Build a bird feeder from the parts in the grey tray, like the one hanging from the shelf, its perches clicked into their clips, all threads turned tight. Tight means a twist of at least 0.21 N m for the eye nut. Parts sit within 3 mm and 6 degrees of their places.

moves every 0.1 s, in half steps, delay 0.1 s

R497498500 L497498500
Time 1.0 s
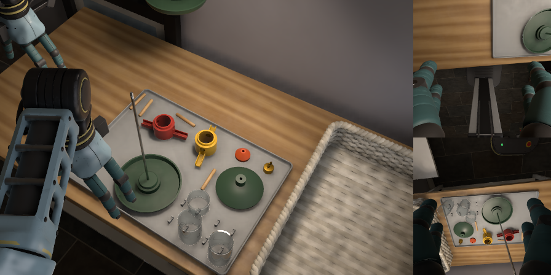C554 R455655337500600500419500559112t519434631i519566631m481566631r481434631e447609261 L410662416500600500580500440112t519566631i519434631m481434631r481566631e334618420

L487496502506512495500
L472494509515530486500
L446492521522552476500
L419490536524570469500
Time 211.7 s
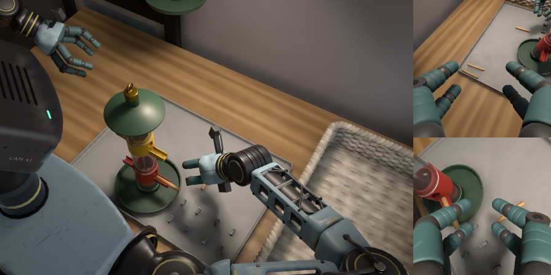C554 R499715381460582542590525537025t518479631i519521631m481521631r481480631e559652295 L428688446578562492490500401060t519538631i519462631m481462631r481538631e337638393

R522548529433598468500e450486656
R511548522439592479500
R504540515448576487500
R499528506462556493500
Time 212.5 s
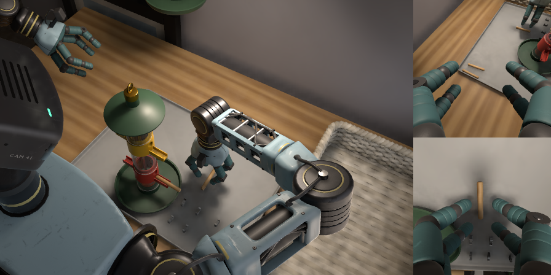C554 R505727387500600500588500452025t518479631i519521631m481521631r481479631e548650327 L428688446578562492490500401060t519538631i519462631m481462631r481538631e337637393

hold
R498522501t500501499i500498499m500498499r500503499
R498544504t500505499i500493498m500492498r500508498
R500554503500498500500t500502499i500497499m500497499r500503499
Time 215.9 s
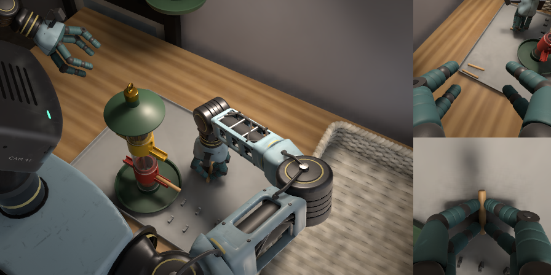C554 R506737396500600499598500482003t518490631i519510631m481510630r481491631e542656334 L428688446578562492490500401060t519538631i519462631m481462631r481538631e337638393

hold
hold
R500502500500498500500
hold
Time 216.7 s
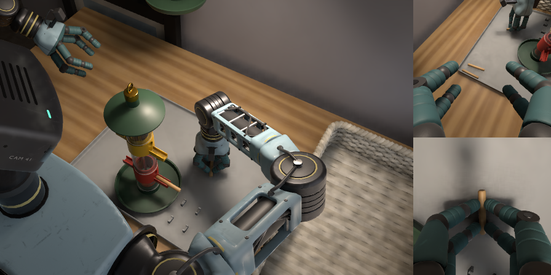C554 R506736399500600500600500495002t518491630i519509631m481509630r481492630e541656336 L428688446578562492490500401060t519538631i519462631m481462631r481538631e337638393

R498440494t500489501i500511501m500510501r500489501
R499466498r500490501
R502494503500498500500m500507501
R504508505
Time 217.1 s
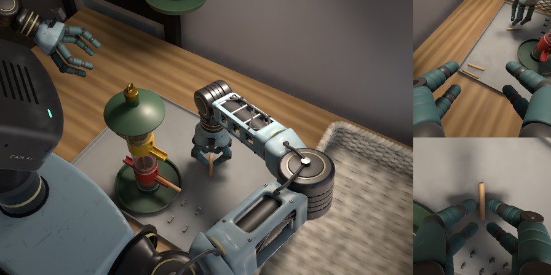C554 R506726399500600500600500495015t518484631i519515631m481515630r481485631e542652334 L428688446578562492490500401060t519538631i519462631m481462631r481538631e337638393

Ri500502500r500498500
hold
hold
hold
hold
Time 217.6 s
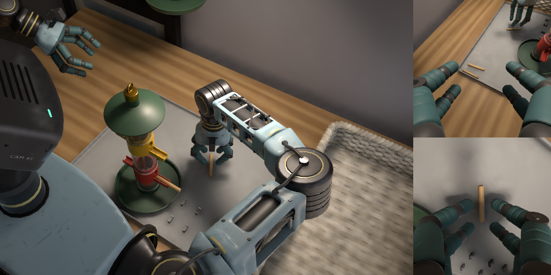C554 R506728400500600500600500496022t518481631i519519631m481518631r481481631e542652335 L428688446578562492490500401060t519538631i519462631m481462631r481538631e337638393

hold
R500498497
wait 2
R501522494e497504502
R498544491500498500500
R498552491
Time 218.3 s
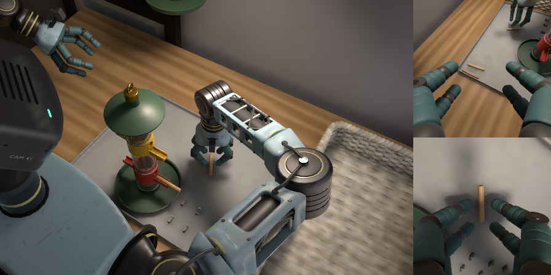C554 R506729400500600500600500496022t518481631i519519631m481518631r481481631e542652335 L428688446578562492490500401060t519538631i519462631m481462631r481538631e337638393

R500544493
R499528496
hold
hold
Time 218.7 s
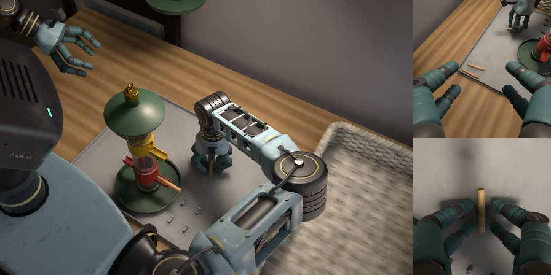C554 R506737399500600500600500497022t518481631i519519631m481518631r481481631e541656336 L428688446578562492490500401060t519538631i519462631m481462631r481538631e337637393

hold
Rt500505500i500495500m500496500r500505500
hold
Rt500505500i500495500m500495500
Rt500505500i500495500m500495500r500505500
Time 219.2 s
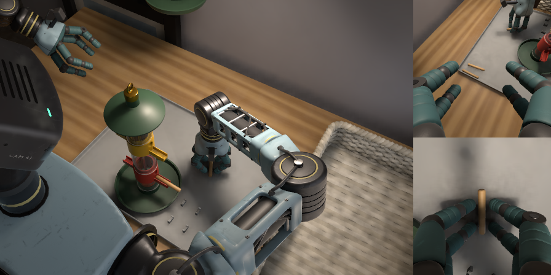C554 R506737399500600500600500497014t518485631i519516631m481515631r481485631e541656336 L428688446578562492490500401060t519538631i519462631m481462631r481538631e337637393

Rt500505500i500495500m500496500r500505500
Rt500505500i500495500m500495500
Rt500505500i500495500m500495500r500505500
Rt500500499i500500499m500500501r500505500
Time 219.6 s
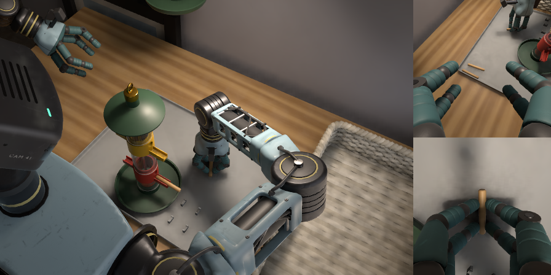C554 R506737399500600500600500497006t518489632i519511631m481511631r481489631e541656336 L428688446578562492490500401060t519538631i519462631m481462631r481538631e337637393

Rt500504498i500495498m500496498r500504498
Rt500506497i500490496m500491496r500508496
Rr500507496
Ri500491497
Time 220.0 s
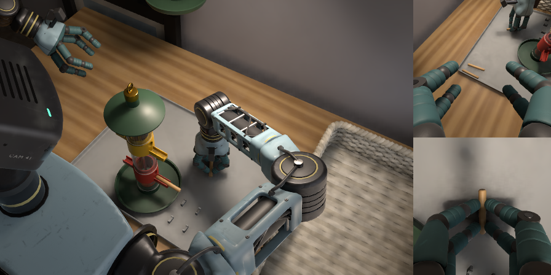C554 R506737399500600500600500497003t518491631i519510631m481510631r481491631e541656336 L428688446578562492490500401060t519538631i519462631m481462631r481538631e337637393

hold
hold
R499502506500472500500
R498504514501442502500
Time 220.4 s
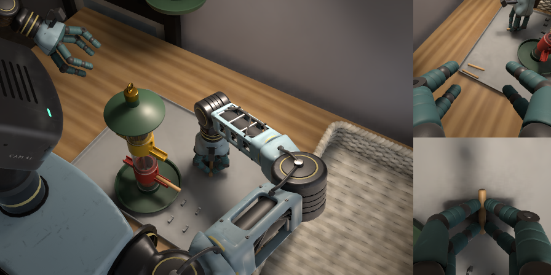C554 R506737399500600500600500498003t518491631i519510631m481510631r481491631e541656336 L428688446578562492490500401060t519538631i519462631m481462631r481538631e337637393

R496504521501420502500
R495504524501410502500e480502520
R495504526500406500500
R495502526502406499500
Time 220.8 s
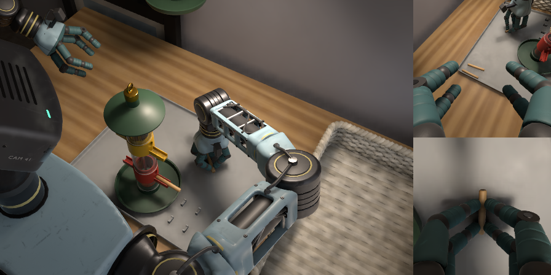C554 R505737403500600500591500542003t518491631i519510631m481509631r481490631e539657338 L428688446578562492490500401060t519538631i519462631m481462631r481538631e337638393

R494502525502412499500
R496504521500424500500
R497504512500448500500
hold
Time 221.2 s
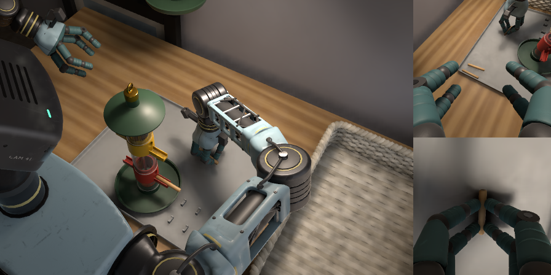C554 R504737407500600500560500580003t518491631i519510631m481509631r481490631e535657341 L428688446578562492490500401060t519538631i519462631m481462631r481538631e337638393

hold
R500504500t500504499i500491496m500495498
hold
hold
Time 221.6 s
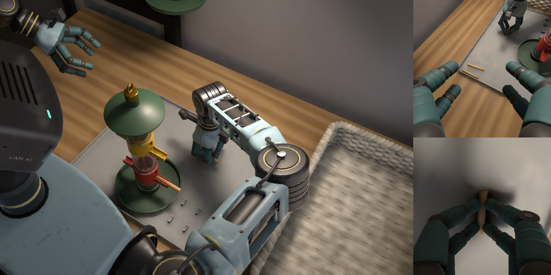C554 R504737407500600500555500584003t518491631i519511631m481508630r481489631e535658341 L428688446578562492490500401060t519538631i519462631m481462631r481538631e337638393

R505472494506502508500t500502499i500496498m500498499r500504499 L522504483500506493500t500488500i500512500m500512500r500488500
R513440485513508518500t500500499i500500501m500499500r500499500e548470461 L550510467498512487500
R532406466522516529500t500497500i500504501m500503500r500496500 L586520445497518482500t500488500i500512500m500512500r500488500
R548386444528524537500t500489501i500512501m500511501r500489501 L609530429497522480500t500492500i500508500m500509500r500492500
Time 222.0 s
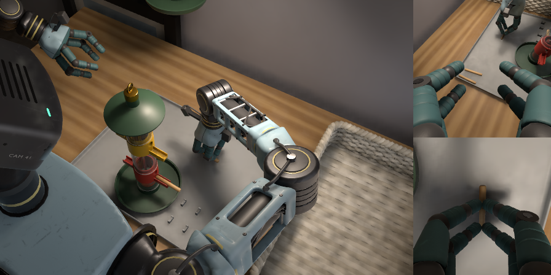C554 R505731407494600504557500582000t518492630i519509631m481507630r481490630e538656339 L433690443580558488485499401041t519528631i519471631m481471631r481529631e337641394

R559380430533530540500t500489501i500510500m500511501 L623544424498528481500t500491498i500512497m500513497r500488497
R565380423537536542500m500509501 L627556429498534484500t500495500i500504500m500505500r500496500
R569388422540538543500 L629568435496538488500t500497499i500505499m500505499r500495499
R570392424546540543500 L631574441496540491500t500487496i500518494m500519493r500482494e627620539
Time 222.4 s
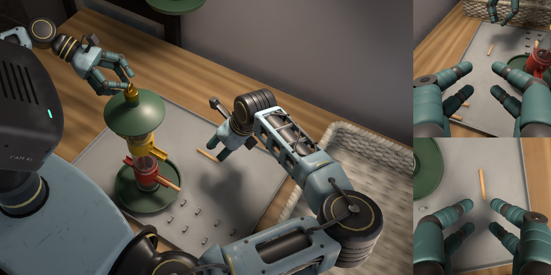C554 R515711396475593527571499571021t518481631i519519631m481518631r481481631e555650314 L453698431583549472468500405023t519519631i519480630m481481630r481520630e344667399

R570396424547534539500 L636574444496538491500t500500501i500501501m500500501r500500501
R565400428548528536500 L638570447496532491500t500495499i500507498m500508498r500493498
R552418440544520532500 L636568451494526489500t500507502i500492503m500491503r500509503
R537440457538516527500 L627564456493520488500m500493502r500506502
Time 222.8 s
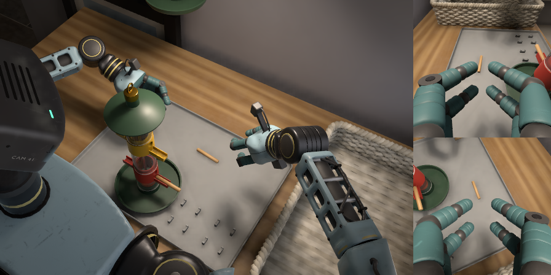C554 R526693384463574557583499555023t518480631i519519631m481519631r481480631e559650281 L477710422577543453448499414011t519514630i519487629m481488629r481513629e367686405

R522466476525510516500 L601562464494516489500
L568556474496512491500
L533538485
hold
